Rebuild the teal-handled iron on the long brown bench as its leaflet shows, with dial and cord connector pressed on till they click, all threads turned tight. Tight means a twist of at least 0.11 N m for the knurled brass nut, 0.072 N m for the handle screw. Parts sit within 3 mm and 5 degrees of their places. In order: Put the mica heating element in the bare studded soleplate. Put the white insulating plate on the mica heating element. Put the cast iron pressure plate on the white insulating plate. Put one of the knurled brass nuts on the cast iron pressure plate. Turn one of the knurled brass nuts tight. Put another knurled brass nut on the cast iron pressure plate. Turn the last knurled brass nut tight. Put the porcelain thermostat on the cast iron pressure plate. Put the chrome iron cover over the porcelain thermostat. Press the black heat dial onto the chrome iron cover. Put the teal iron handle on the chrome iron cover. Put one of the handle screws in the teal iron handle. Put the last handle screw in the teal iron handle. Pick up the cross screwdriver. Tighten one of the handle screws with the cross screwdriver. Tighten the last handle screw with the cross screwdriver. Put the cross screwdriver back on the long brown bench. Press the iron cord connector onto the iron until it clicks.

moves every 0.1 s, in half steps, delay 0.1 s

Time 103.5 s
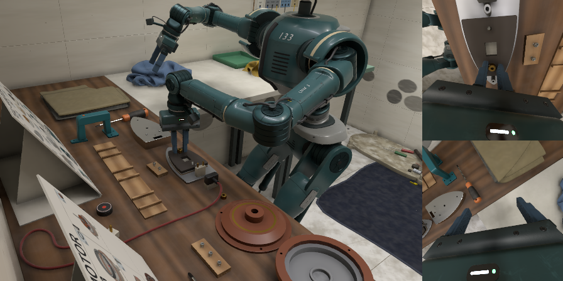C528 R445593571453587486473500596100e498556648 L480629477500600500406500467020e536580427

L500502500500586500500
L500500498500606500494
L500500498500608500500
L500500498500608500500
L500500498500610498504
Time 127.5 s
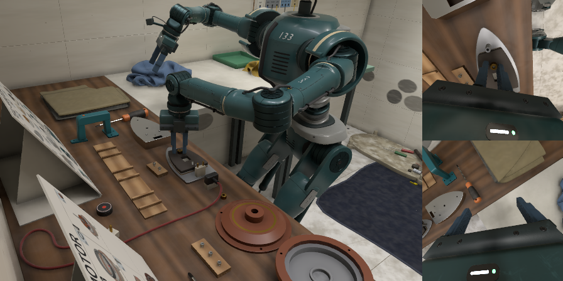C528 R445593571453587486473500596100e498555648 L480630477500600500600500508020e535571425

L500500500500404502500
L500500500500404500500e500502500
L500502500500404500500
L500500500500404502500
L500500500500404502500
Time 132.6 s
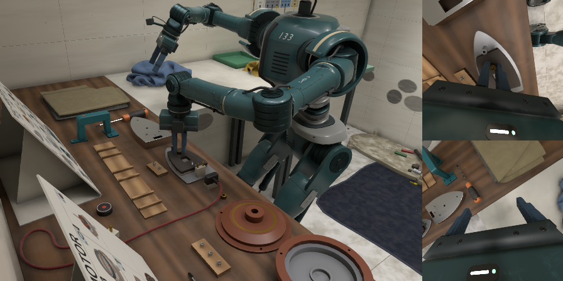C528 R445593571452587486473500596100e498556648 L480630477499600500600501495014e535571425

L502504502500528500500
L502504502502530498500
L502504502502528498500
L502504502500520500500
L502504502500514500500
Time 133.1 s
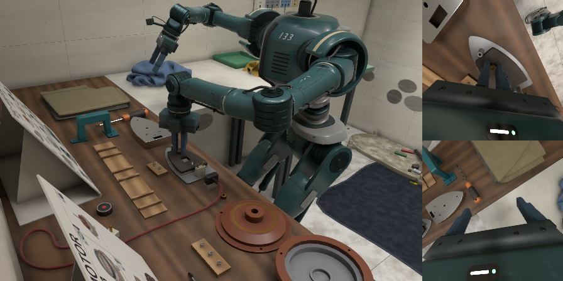C528 R445593571453587486473500596100e498556648 L480630477499600501596501471014e535571425

L502504502500512498500
L502504502500510498500
L502504502500510500500
L502504502502510500500
L502504502502510500500
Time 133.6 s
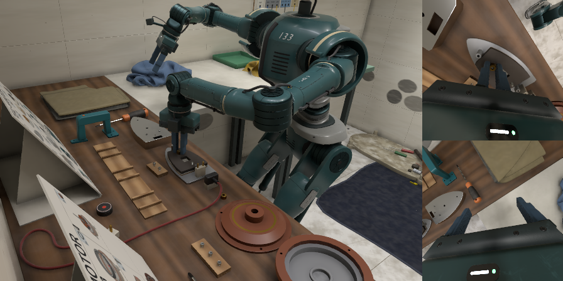C528 R445593571453587486473500596100e498556648 L480630477499600500592501462014e535570425

L502504500500510498500
L502504500500510498500
L500504500500510500500
L500504500500510500500
L500504500500512500500
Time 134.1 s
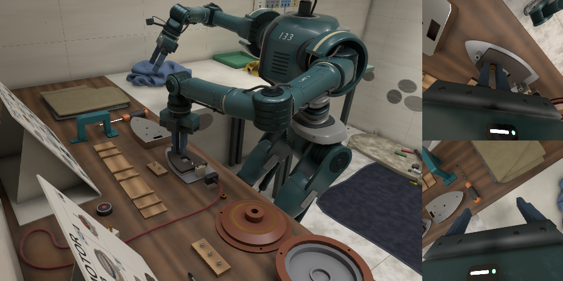C528 R445593571452587486473500596100e498556648 L480630477499600501589501454014e535570425

L500504500500518500500
L500504500500524500500
L500504500500526500500
L500504500500528500500
L500504500500528500500
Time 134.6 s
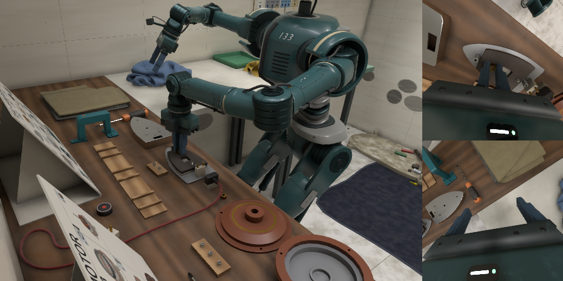C528 R445593571452587486473500596100e498556648 L480630477499600501578501438013e535570425

L500504500500528500500
L500504500500528500500
L500504500500528500500
L500504500500522500500
L500504500500514500500
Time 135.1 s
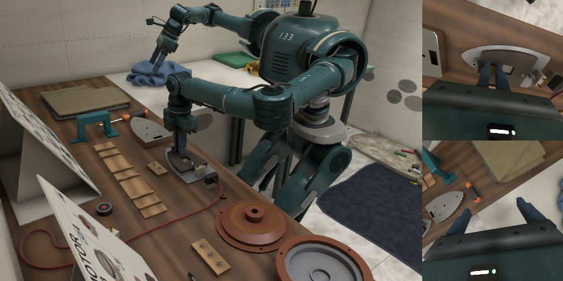C528 R445593571452587486473500596100e498556648 L480630477499600501560501420013e535570425

L500504500500512500500
L500504500500510500500
L498504500500510500500
L500500500500498500500
hold
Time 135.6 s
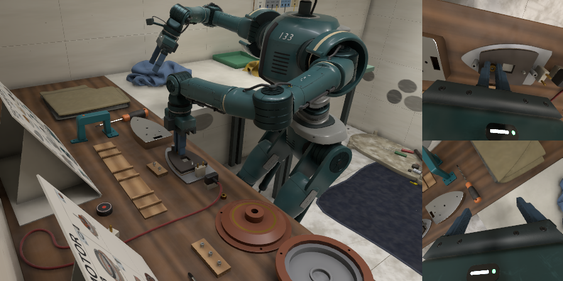C528 R445593571452587486473500596100e498556648 L480630477499600500554501416013e535570425

hold
hold
hold
L500500500500504500500
L500500500500508500500
L500500500500510500500
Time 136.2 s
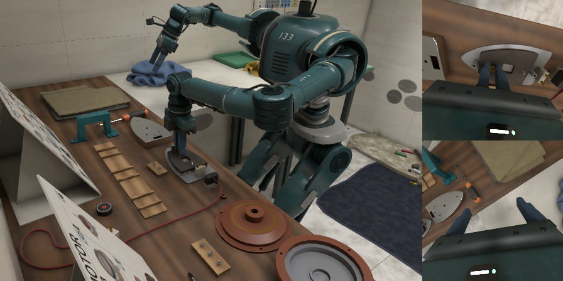C528 R445593571453587486473500596100e498556648 L480630477499600500554501416013e535570425

L500500500500510500500
hold
L500500500500504500500
hold
hold
L500500500500502500510
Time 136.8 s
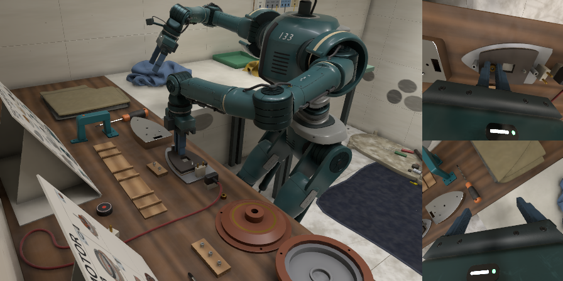C528 R445593571452587486473500596100e498556648 L480630477499600500550501414013e535570425

L500500500500502500507
hold
L500500500500500500500
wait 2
L498494500
L500484500
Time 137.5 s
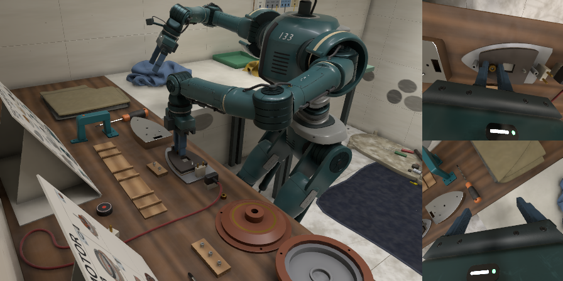C528 R445593571453587486473500596100e498556648 L480630477499600500550501413020e535569425

L502474498500496500520
L505466495502492500500
L509464492502486500500
L514468487502478498500
L517474482502470498500
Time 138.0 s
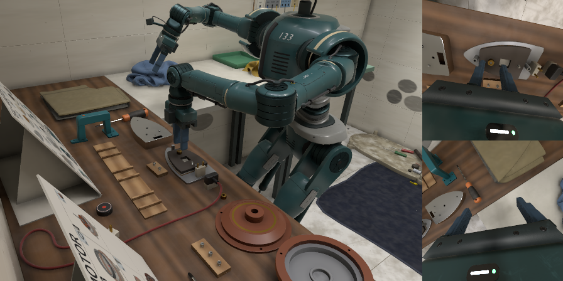C528 R445593571453587486473500596100e498556648 L481623476499600501555501416038e537566423

L520482478502464498500
L522488477503462495500
L522490477504462497500
L522494477504462497500
L524498477504462497500
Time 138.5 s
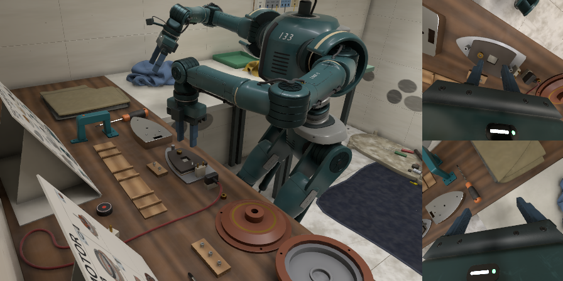C528 R445593571453587486473500596100e498556648 L486619471501600503576501436040e543565418

L522500477504462497500
L522500477504462497500
L522500477504462499500
L522500475504462499500
L520500476504462499500
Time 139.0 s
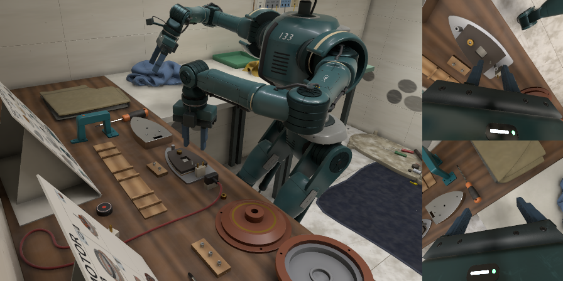C528 R445593571453587486473500596100e498556648 L493618464501600508596501471040e551565413

L520500478504462499500
L522500477504462499500
L522500477504462499500
L520500476504462499500
L520500476504462499500
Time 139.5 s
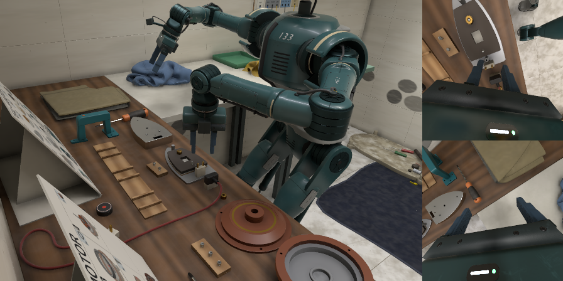C528 R445593571453587486473500596100e498556648 L498618457498599511600501507040e561566409

L520500476504462501500e540494488
L522500477502462502500e544492487
L522500475502462502500e543494490
L520500476504462501500
L520500476504462501500
